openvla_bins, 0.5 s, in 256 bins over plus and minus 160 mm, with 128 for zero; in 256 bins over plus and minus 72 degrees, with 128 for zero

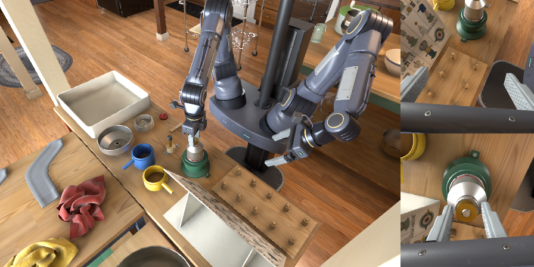R -22 23 964, -1 69 72, 41 -66 63, 40. L 245 54 809, -62 33 72, 39 -67 64, 110. Base. Camera 1670, 0 -69 -72

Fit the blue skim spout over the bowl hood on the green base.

106 122 131 128 128 127 185 128 128 128 128 128 128 254 128 128 128
